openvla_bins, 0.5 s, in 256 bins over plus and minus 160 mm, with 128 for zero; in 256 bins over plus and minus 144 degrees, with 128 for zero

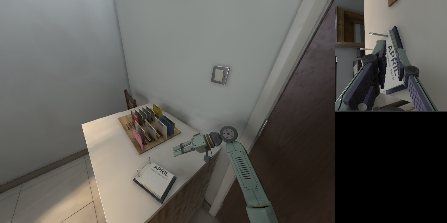R 50 201 555, -87 41 29, 48 56 68, 14. Base. Camera 552, 0 -86 -50

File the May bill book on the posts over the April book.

114 77 164 142 135 119 30 128 128 128
